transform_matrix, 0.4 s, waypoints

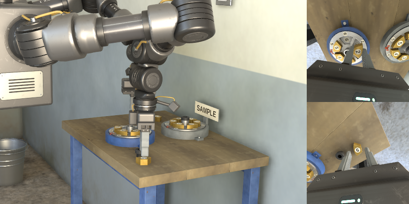R 368 -277 45, 0 0 -100, -45 -89 0, 41. L 490 -30 82, 0 0 -100, 93 -37 0, 25. Base. Camera -367 -1484 500, 52 83 -22, 85 -53 3
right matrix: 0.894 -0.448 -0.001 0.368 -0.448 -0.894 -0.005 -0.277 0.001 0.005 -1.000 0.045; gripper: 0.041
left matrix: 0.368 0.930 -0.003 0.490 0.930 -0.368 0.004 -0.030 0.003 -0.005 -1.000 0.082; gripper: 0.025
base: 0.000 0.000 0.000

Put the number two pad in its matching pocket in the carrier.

right matrix: 0.894 -0.448 -0.001 0.368 -0.448 -0.894 -0.004 -0.277 0.001 0.004 -1.000 0.045
left matrix: 0.552 0.834 0.004 0.485 0.834 -0.552 0.001 -0.072 0.003 0.002 -1.000 0.066; gripper: 0.019
